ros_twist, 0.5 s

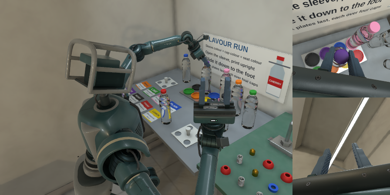R 332 -297 504, 1 1 100, 91 -42 0, 50. L 651 333 242, 55 -15 -82, -27 -96 0, 30. Base. Camera 71 -734 788, 14 84 -53, 96 -24 -13

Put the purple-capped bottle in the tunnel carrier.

right_twist: {linear: {x: 0.000, y: 0.000, z: 0.000}, angular: {x: 0.00, y: 0.00, z: 0.00}}
right_gripper: {position: 0.050}
left_twist: {linear: {x: 0.041, y: 0.083, z: -0.015}, angular: {x: 0.00, y: 0.00, z: 0.00}}
left_gripper: {position: 0.001}
cmd_vel: {linear: {x: 0.000, y: 0.000}, angular: {z: 0.000}}
